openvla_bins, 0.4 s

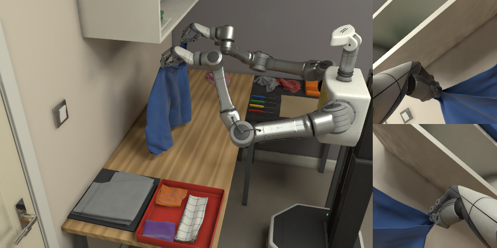R -15 -434 1959, -75 45 49, -62 -73 -27, 0, tips 18 45 134, 26 53 135, 4 49 133, -11 49 130. L -96 -269 1694, -74 45 50, 63 73 27, 0, tips 18 -46 135, 27 -56 136, 8 -54 135, -11 -51 132. Base. Camera 1195, 0 -85 -53

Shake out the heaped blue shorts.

128 128 128 128 128 128 0 128 128 128 128 128 128 128 128 128 128 128 128 128 128 128 128 128 128 0 128 128 128 128 128 128 128 128 128 128 128 128 128 128 128
